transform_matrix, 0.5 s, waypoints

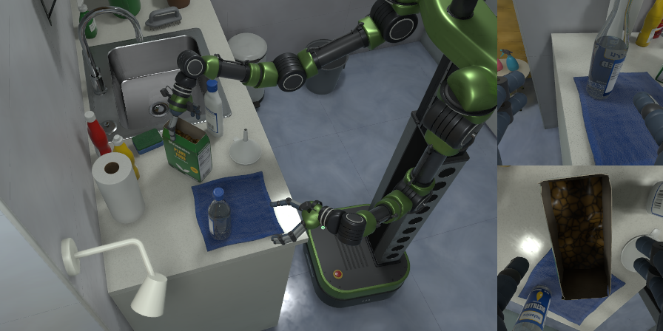R 800 -119 1261, 0 0 -100, -70 -72 0, 105, tips 0 -61 146, 12 61 147, -12 61 147. L 564 265 1200, 93 -15 -34, -16 -99 0, 107, tips 0 63 146, 12 -61 147, -12 -61 147. Camera 793 910 2462, -12 -56 -82, -98 19 1
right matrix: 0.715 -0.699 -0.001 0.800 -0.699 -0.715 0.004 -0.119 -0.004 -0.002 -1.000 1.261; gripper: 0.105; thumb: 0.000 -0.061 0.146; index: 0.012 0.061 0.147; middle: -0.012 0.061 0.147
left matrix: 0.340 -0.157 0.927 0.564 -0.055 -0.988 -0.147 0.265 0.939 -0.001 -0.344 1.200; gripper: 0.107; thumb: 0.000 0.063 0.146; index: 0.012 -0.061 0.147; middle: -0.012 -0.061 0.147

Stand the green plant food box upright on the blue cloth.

right matrix: 0.715 -0.699 -0.001 0.801 -0.699 -0.715 0.004 -0.120 -0.004 -0.002 -1.000 1.182; gripper: 0.103; thumb: 0.000 -0.062 0.146; index: 0.012 0.060 0.147; middle: -0.012 0.060 0.147
left matrix: 0.339 -0.157 0.928 0.564 -0.055 -0.988 -0.147 0.265 0.939 -0.001 -0.344 1.200; index: 0.012 -0.062 0.147; middle: -0.012 -0.062 0.146
